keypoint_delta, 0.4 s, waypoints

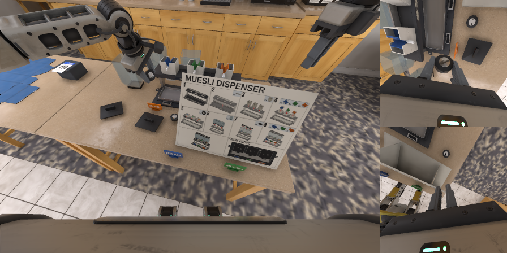R 330 181 347, 0 100 0, 90 0 44, 12. L -164 294 466, 8 94 34, -37 35 -86, 40. Base. Head 0 54. Camera 1292, 0 81 58, 100 0 0

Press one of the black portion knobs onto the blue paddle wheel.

R500500500 L512513514489490537518498492 B500500500
